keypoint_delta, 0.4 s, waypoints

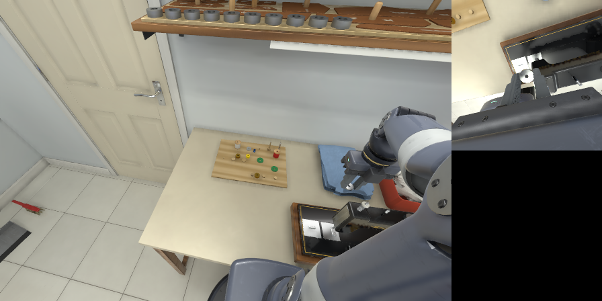R 368 477 294, 0 100 0, 99 0 -16, 25. Base. Camera 766, 0 74 67, 100 0 0

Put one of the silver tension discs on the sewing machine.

R572476452507500498497500500
